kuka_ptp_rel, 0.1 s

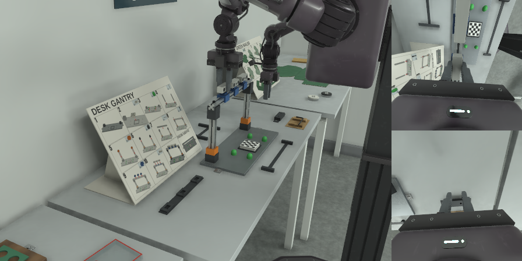R joints 95 78 -123 93 -62 -1 104, 399 -474 872, 0 0 -100, 0 -100 0, 24. L joints 113 16 -111 108 -69 17 91, 412 13 1035, 0 -1 -100, -100 0 0, 21. Torso joints 797. Base. Camera -75 1174 1399, 42 -82 -39, -89 -46 2

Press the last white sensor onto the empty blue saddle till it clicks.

L: PTP_REL {A1 -0.14, A2 0.00, A3 -0.09, A4 -0.01, A5 0.08, A6 -0.17, A7 -0.02}
L: GRIP(0.0)
